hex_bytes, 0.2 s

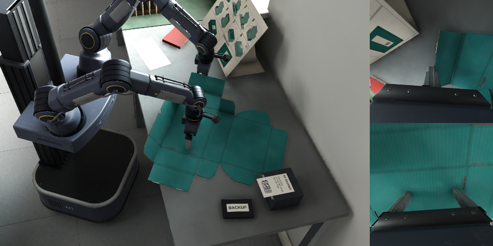R 88 1273 968, 1 100 0, -28 0 -96, 110. L 146 1224 1283, 8 96 26, -27 27 -92, 0. Base. Camera 2037, 3 78 63, 100 -4 0

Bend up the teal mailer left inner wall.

8008008008008008000007F789F7456DC8027FBFF2800800800
